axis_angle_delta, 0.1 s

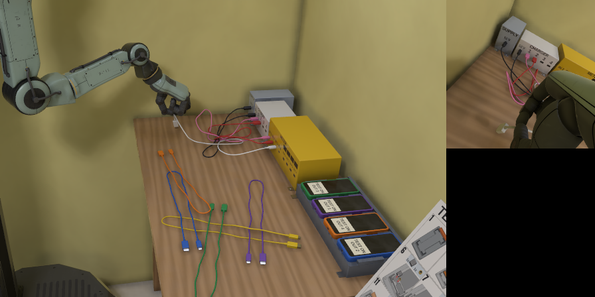R 499 195 78, 0 13 -99, 99 -13 -2, 0, tips 23 48 130, 26 63 132, 8 54 76, -13 51 68. Base. Camera 269 -1333 830, 22 84 -49, 97 -23 5

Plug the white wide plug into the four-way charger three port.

position: -0.1 1.2 -0.8; rotation: 0.64 0.08 -0.76 1.0; gripper: 0.1; thumb: 0.2 1.6 -1.0; index: 0.3 -1.6 -1.1; middle: 0.0 0.0 0.1; ring: 0.0 -0.1 0.0
base: 0.0 0.0 0.0
